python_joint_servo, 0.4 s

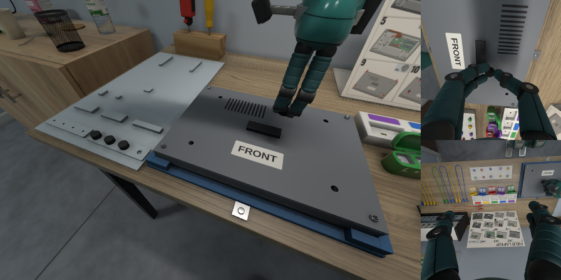R joints 150 92 -101 89 -61 115 119, 398 -388 484, 0 0 -100, 0 100 0, 126, tips 0 -75 146, 12 74 147, -12 74 147. L joints 100 32 -87 95 -90 77 83, 427 -8 82, -5 1 -100, 100 0 -5, 8, tips 0 13 145, 12 -10 146, -12 -13 147. Torso joints 453. Base. Head 22 49. Camera 179 29 235, 61 24 -75, 37 -93 0
right.servo_j([2.619, 1.609, -1.767, 1.556, -1.064, 2.011, 2.084])
right.gripper.move(0.126)
right.move_thumb(0.000, -0.075, 0.146)
right.move_index(0.012, 0.074, 0.147)
right.move_middle(-0.012, 0.074, 0.147)
left.servo_j([1.748, 0.564, -1.516, 1.650, -1.568, 1.338, 1.446])
left.gripper.move(0.008)
left.move_thumb(0.000, 0.013, 0.145)
left.move_index(0.012, -0.010, 0.146)
left.move_middle(-0.012, -0.013, 0.147)
torso.move(0.453)
base.move(0.000, 0.000, 0.000)
head.move(0.379, 0.851)

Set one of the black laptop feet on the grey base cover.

right.servo_j([2.620, 1.609, -1.767, 1.557, -1.063, 2.011, 2.086])
left.servo_j([1.777, 0.277, -1.492, 1.194, -1.536, 1.361, 1.277])
left.gripper.move(0.000)
left.move_thumb(0.000, 0.009, 0.144)
left.move_index(0.012, -0.007, 0.145)
left.move_middle(-0.012, -0.009, 0.146)
